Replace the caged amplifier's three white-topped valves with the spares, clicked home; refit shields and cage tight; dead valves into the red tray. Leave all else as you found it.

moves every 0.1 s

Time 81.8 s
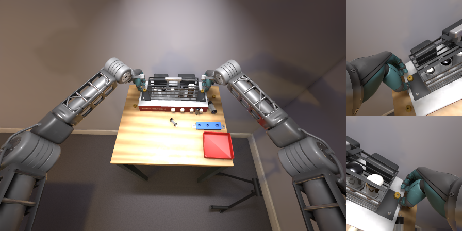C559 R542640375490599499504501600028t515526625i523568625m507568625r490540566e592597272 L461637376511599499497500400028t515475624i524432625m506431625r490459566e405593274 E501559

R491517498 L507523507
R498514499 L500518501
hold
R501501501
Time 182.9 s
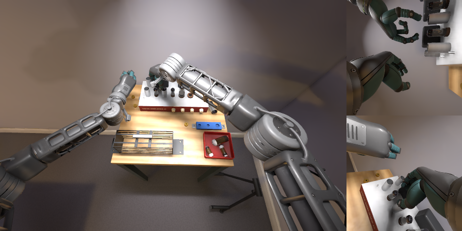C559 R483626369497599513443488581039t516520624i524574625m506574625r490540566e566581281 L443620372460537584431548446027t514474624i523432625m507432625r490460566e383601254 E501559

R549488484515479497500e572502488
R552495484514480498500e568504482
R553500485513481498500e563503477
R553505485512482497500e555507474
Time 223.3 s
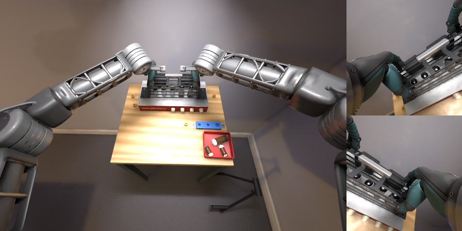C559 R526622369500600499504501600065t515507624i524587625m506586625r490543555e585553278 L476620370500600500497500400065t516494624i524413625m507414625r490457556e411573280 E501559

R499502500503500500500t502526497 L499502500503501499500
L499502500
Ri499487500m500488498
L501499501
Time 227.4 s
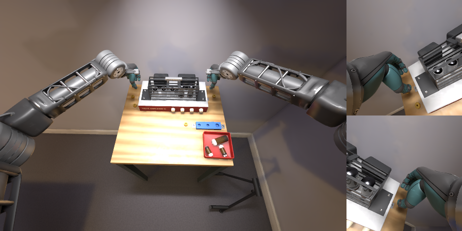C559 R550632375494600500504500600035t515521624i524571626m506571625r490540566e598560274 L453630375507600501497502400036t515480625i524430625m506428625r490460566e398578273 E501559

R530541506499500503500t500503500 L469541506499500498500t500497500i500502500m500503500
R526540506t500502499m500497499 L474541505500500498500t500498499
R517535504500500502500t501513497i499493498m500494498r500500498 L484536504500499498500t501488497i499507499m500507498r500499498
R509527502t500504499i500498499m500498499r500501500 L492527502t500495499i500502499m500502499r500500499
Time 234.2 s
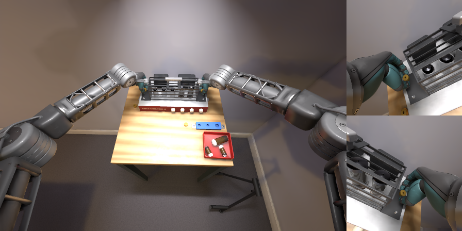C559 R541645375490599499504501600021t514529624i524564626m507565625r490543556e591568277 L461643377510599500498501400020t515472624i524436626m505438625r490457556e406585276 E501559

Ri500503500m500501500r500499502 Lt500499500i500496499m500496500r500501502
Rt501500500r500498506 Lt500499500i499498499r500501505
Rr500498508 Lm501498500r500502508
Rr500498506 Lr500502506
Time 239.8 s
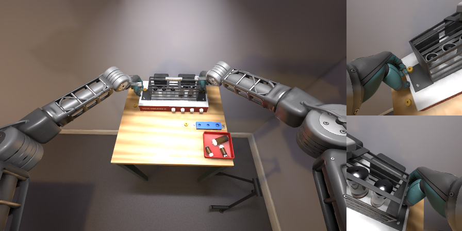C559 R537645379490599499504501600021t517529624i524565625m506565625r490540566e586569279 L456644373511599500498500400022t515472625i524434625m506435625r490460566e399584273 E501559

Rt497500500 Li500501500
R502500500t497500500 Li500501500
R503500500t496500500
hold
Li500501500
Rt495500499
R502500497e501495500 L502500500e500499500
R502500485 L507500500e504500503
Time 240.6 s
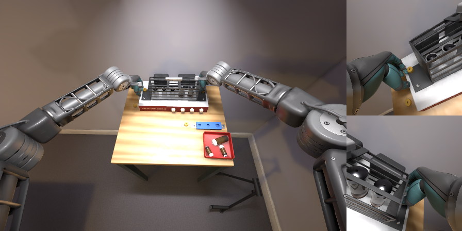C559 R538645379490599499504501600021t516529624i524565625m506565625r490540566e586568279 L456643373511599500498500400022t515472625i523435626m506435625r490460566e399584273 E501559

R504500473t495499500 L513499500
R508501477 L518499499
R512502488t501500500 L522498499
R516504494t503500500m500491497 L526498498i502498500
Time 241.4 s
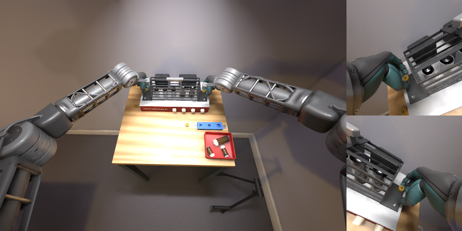C559 R545644371490599500504500600025t515528624i525575627m506562624r490540566e597565274 L465642378511599500498500400022t515472625i525434626m506435625r490460566e409585277 E501559

R499503524i497485497m500501500e476510510 L492503504i500500499
R482500520i500498499m500505501e474505511 L481501501i498501500
R484497509i501502501m500506502 L485500503
R490498502 L489501504
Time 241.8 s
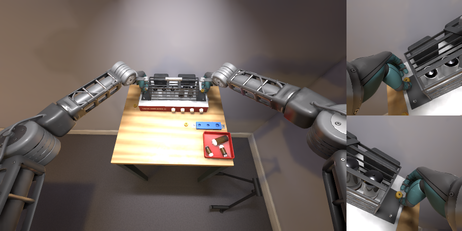C559 R543645378490599499504501600022t512527624i523563625m506564625r490540566e589567278 L461643380511599500498500400027t518477625i524434626m506435625r490460566e409585277 E501559

R487499502 L488501503t496494499
R485498504t504502500i500501500 L486500490t496493498
R488498503t507505500 L489500475t497492498
R493499489t508509500 L499500478t500497499
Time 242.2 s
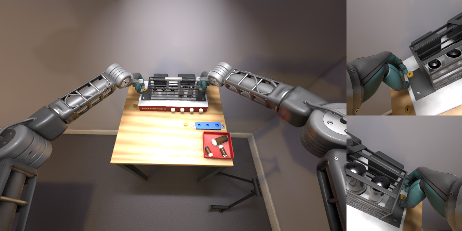C559 R539645378490600499504501600029t513521625i524565626m506565625r490540566e586568279 L457644375511599500498501400021t514471624i524433626m506435625r490460566e402585274 E501559

R499499476t506510499 L509500491t501501500
R508500478t501504500 L517500498i500504499e507496505
R513502488t498500500m500498499 L521499498i500505499
R516504493t497498500m500491497 L524499497
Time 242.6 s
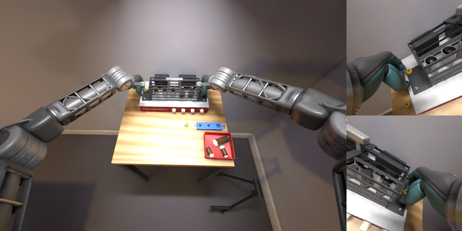C559 R540644372490599500504500600025t517530625i524566626m507575628r490540566e594565276 L458643374510600501500501400024t515471624i522430626m506435625r490460566e402584274 E501559

R519504495m500488497 L526499498i501508498
R519505494i499497499m500487496e508497496 L518501509i501513497
R517506495i497491498m499491497 L512502519i500512497
R509505510i497486498m499500500 L502502515i500503499
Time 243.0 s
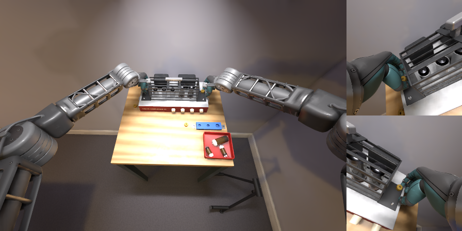C559 R546645371490600500504500600024t515529624i525573626m506561624r490540566e597564274 L464643378511599500498500400020t515471624i524438624m506434626r490460566e409585277 E501559

R496501525i498487498m500503502 L492501506i500498501
R486498522i500498500m500504502 L485501502i500496502
R486499508i500502501 L485501503t499499500
R489499501i501504501m500501500 L487501504t496496500i500498500
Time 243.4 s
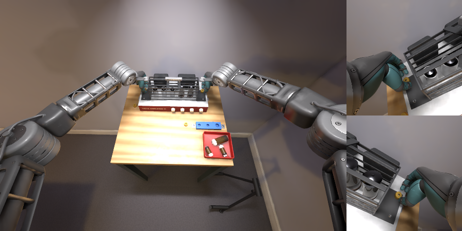C559 R543645378490599499504501600021t513528624i523563625m506565626r490540566e589567278 L461643380511599500498500400026t518476625i524435626m506435625r490460566e408585277 E501559

R486499502 L488500503
R486498504t504501500 L488500489t496493499
R488498502t507505500 L490500475t498493499
R492499489t508509499 L499500478t500498499
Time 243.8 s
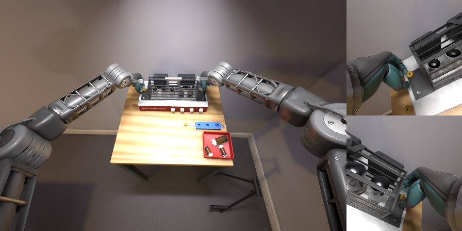C559 R539645378490600499504501600029t512521625i524565626m506565625r490540566e587568279 L456643375511599500498501400022t514471624i524433626m506435625r490460566e401585274 E501559

R498499476t506510499e518484493 L509499491t501501500
R508500478t501504499 L517499498i500504499e507496505
R514502488t498500500 L521499498i500505499
R518504494t498498500m499491497 L524499497t501501500i501506499
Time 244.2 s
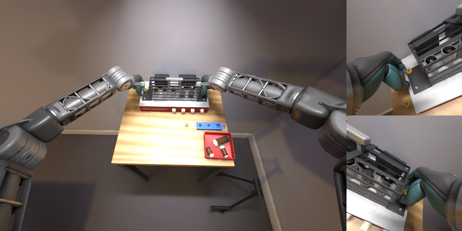C559 R539644372490599501504500600025t517530624i524565626m507575628r490540566e594563276 L458643373510600500500500400023t514471624i522431626m506435625r490460566e402584274 E501559

R520505495t498498500m499488496 L527499498
R519505494i499498499m499487496 L522500509i502513498
R517506495i497492498m500491497 L513502519i500513498
R509505509i496488497m500500501 L503502515i500504499
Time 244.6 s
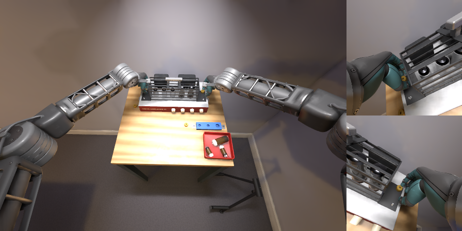C559 R546644371490599500504500600024t515529624i525573627m506562624r490540566e597564275 L464643378511599500498500400020t515472624i524438625m506434626r490460566e409585277 E501559

R496502525i498487497m500503501 L492501506i500498500
R486499522i500498500m500504502 L485500502i500496501
R487499508i501502501 L486500503i500496501
R489499500 L488501504t496496500
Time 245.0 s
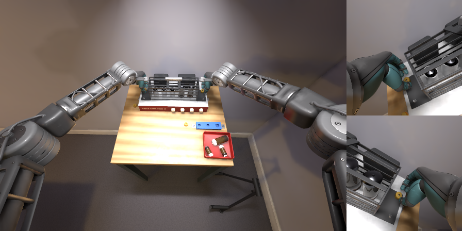C559 R543645378490599499504501600021t512528624i523563625m506565625r490540566e589567278 L461643380511599500498500400026t518476625i524436625m506435625r490460566e408585277 E501559

R487498502 L488501503t496494499
R486498504t505501501e489499504 L487500489t496493499
R488498505t507504500e489499504 L489500475t497493499
Rt508509500 L494501478t500499500
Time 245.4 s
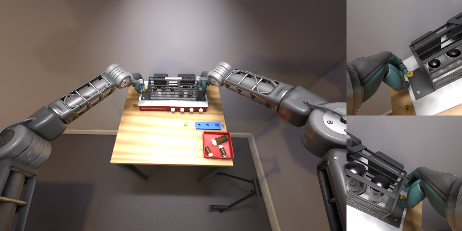C559 R538645378490599499504501600029t513521625i524565625m506565626r490540566e586567279 L456644375511599500498501400021t514470624i524433626m506435625r490460566e401585274 E501559

Rt506511499 L498501491t501501500
Rt501505499
Rt498501499 Lt501501500
R500500498 L502500500i500501500
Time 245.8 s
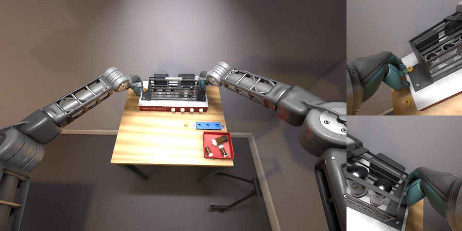C559 R538645379490599499504501600021t518529625i524565625m506565626r490540566e585568279 L456644373511599500498500400021t514471624i524434626m506435625r490460566e399585273 E501559

R501500486t496501499 L507499500
R503501473t497500500 L513499500
R507501476 L518499499i500501500
R512502488t500499501 L522498499
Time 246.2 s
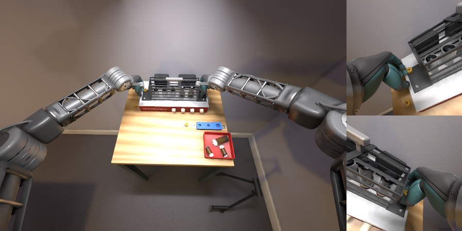C559 R539644372490599501504500600025t515529624i524565625m507574628r490540566e593564276 L457644373510600500499500400020t515471624i522436625m506435625r490460566e401586273 E501559

R516504494t500499500m500490497 L526498498
R519504495m499487496e508497496 L529497500i503498500
R520505495m499485495 L528498511i504497500e521497511
R521505497i498495499m499484495 L527498522i505496500
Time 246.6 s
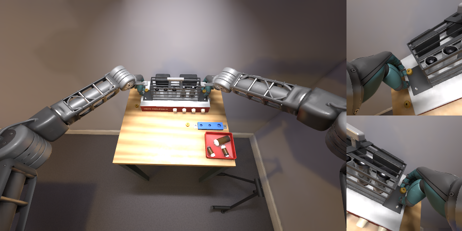C559 R543644371489599501504500600028t515528624i526573626m506570626r490540566e597563275 L459644375509600500501500400020t515471624i521436625m506435625r490460566e406585275 E501559

R514505510i497490498m500487495 L520498516i505497501
R501505523i497487498m501500500 L495502504i501500500
R482500520i500497500m500505502 L481501500i499501500
R484498509i500501501m500506503 L484500504
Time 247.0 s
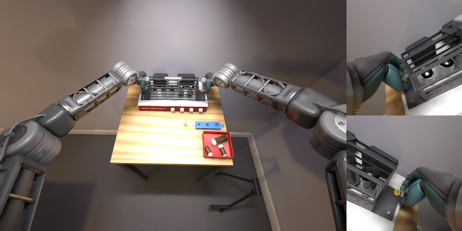C559 R543645377490599499504501600019t514528624i523563625m506561624r490540566e590567278 L462643379511599500498500400025t517475625i525434625m506435625r490460566e409585277 E501559

R490498502m500504502 L490501505
R488498502t503502500i500502500 L490501502t497495499
R486498505t504503500 L487500489t498493499
R489498503t506505500 L489500475t498493499
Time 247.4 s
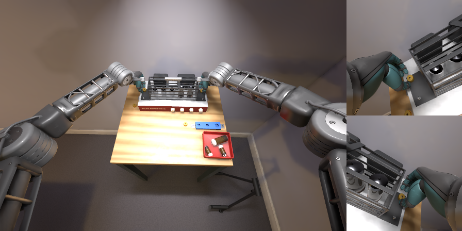C559 R540645378490600499504501600029t510521625i523565625m506565625r490540566e587567279 L457644378511599500498500400022t515472625i524435625m506435625r490460566e405585276 E501559

R493499488t507510499e506491498 L499500478t500498500
R498499476t507511499e518484493 L509500491t500501500e497497499
R508501478t501504499e520489492 L518499498t501502500
R513502488t498499500e514495494 L521499498i500505499
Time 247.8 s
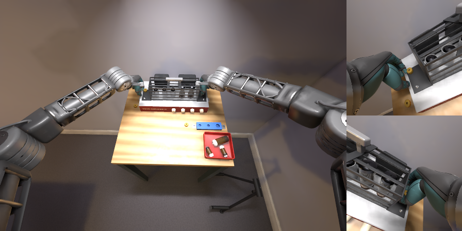C559 R538644372490599500504500600024t518531624i523565625m507573628r490540566e592563277 L457643373510600500499501400022t514471624i523432626m506435625r490460566e401585273 E501559

R517504493m499491497 L525499497
R519504495m499487496 L528498499i501505499
R521504495m498484495 L527499510i503506499
R523505496m498483495 L518501519i502512498
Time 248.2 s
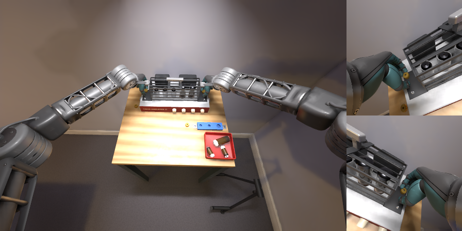C559 R542643371489599501503499600025t515529624i525568626m507570626r490540566e596562275 L463642376510599500499501400023t515472624i523433626m506434626r490460566e406585276 E501559

R515507509t500499500m499487495 L504502514
R503508524i497492499m500501501 L492501505i500499500
R487501521i499497500m501505502 L487501501i500497501
R485498508m501506503 L486500503
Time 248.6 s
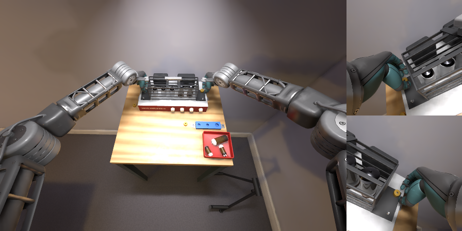C559 R544645378490599499504501600020t515528624i523564625m506562624r490540566e590567278 L462643379511599500498500400024t518474625i524436625m506435625r490460566e409585277 E501559

R488498501i500501500e491497503 L488501504t497497500
R487498502t502502500e490496503 L489501503t496495499
R488497505t503503500m500501500 L488500489t496494499
R489498503t506505500 L490500475t497494499
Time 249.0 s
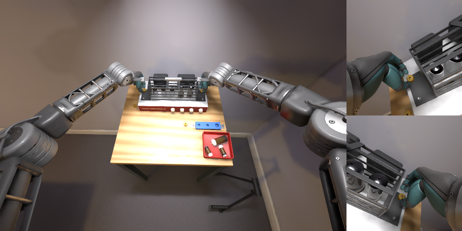C559 R540645378491600499504501600028t509522625i523565625m506565625r490540566e586567279 L457644378511599500498500400022t514472624i524435626m506435625r490460566e405586276 E501559

R490499488t509509499 L499500478t500499500
R494499475t511511499 L508500491t501501500
R508500479t503505499 L517500498i499506499e507497505
R514502488t499499500 L521499498t501501500i500507498
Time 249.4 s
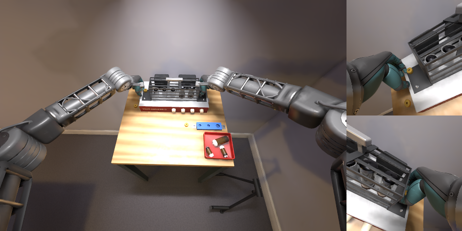C559 R538644372490599500504500600023t518531624i523565625m507573627r490540566e592563277 L457644373510599501499501400023t514471624i523431626m506435625r490460566e401585273 E501559

R518504494t497498500m499491497 L524499497i501507498
R522504495t498498500m498488497 L527499498i501507498
R525505495m497485496e509498496 L527499510i501508498
R522506496m498484495 L518501519i501514497
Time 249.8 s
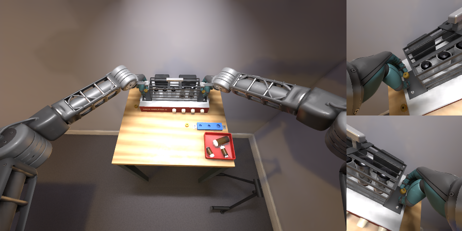C559 R542644371488599501502500600027t515529624i526568626m507574627r490540566e596562275 L463643375510599500499500400023t515472624i523433625m506434626r490460566e406585276 E501559

R517507510m499483495 L505501514i501508498
R505508523i497494499m500497499 L494501505i501499501
R489502520m500504502 L487501501i500496502
R485498508i500499500m501506502 L486500503
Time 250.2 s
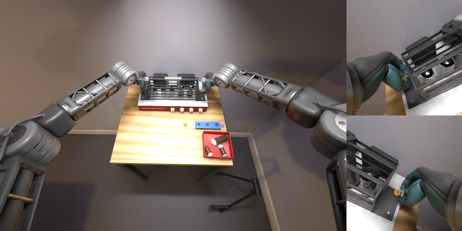C559 R544645377490599499504501600019t515529624i524565625m506561624r490540566e590566278 L462643379511599500498500400023t517474625i524437625m506435625r490460566e409585277 E501559

R489498502 L492500502
R487498502i500501500m500502500 Lt497495499i500499500
Rm500501500 L497500502t497494499
Rt507503500
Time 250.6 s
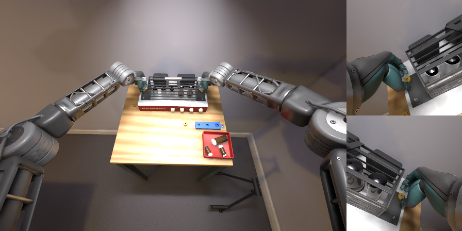C559 R541645378491600499504501600025t508525624i524565625m506565625r490540566e587566279 L460643379511599500498500400025t516475625i523435626m506435625r490460566e407585277 E501559

R494499501t510505500 Lt498494499
Rt511506500 L499499502t499494499
Rt512507500 Lt499493499
Rt513508500
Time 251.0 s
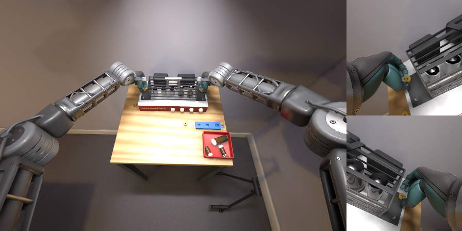C559 R541645378491600499504501600026t509524624i524565625m506565625r490540566e587566279 L460644380511599500498500400024t514474625i524435626m506435625r490460566e408585277 E501559

Rt514509499
Rt514509499 Lt500493498
R495499499t515510498 L496499503t501492498
R496499494t515511498e504493499 L493500505
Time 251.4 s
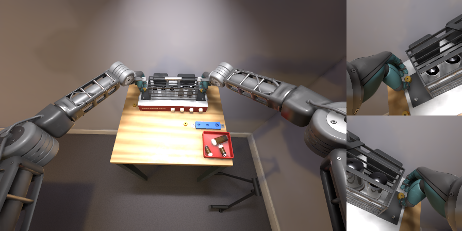C559 R541645377491600499504501600026t515525625i524565625m506565625r490540566e587566279 L460644380511599500498500400023t513473624i524435626m506435625r490460566e407585277 E501559

R499499492500496501500t512511498 L490500498
R504500495500487500500t500503499 L491500482t502494499
R504502496500479500500t492496501 L496501473t501503501
R501502498500476500500t492494501 L504501482t500505501e488497495
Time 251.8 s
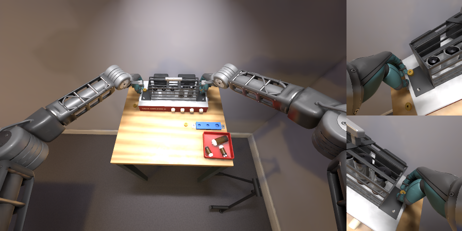C559 R541645375490600498491501600016t525534623i524565625m506565625r490540566e592567277 L456644375511599500498501400016t515466623i524435626m506435625r490460566e400586273 E501559

R501499501500476500500t492495501 L513499495t500505501
R502499501500476500500 L519498499
R503501499500480500500 L523498498t500502500i501503499
R503501499501489500500 L527498498i502503499
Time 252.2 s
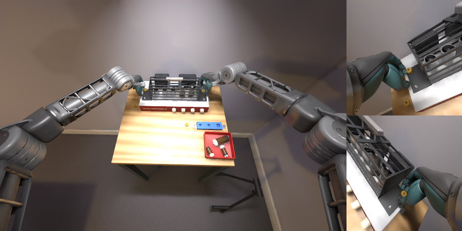C559 R541645374491599494456501590022t515529624i524565625m506565625r490540566e593575276 L458643373509600500500500400022t515471624i521433626m506435625r490460566e402585274 E501559

L528498505i503504499
L527498518i504504499
L523498521i505505499
L502501512
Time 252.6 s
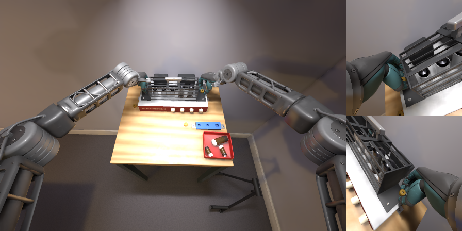C559 R541645375491599495453500588022t515529624i524567625m506565625r490540566e593575276 L465643378511599500498500400021t515472624i524436625m506435625r490460566e409585277 E501559

L488500503i500499500
Ri500497500 L486501501i499498501
Ri500499500 L489501502
Lt497497500
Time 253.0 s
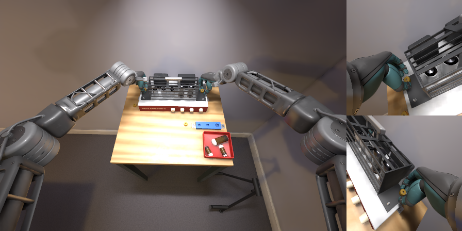C559 R541645374491599495453501588022t515528624i524566626m506565625r490540566e593575276 L461643379511599500498500400025t517475625i524435626m506435625r490460566e408585277 E501559

Lt497495500
Lt497494500
Lt499494499
hold
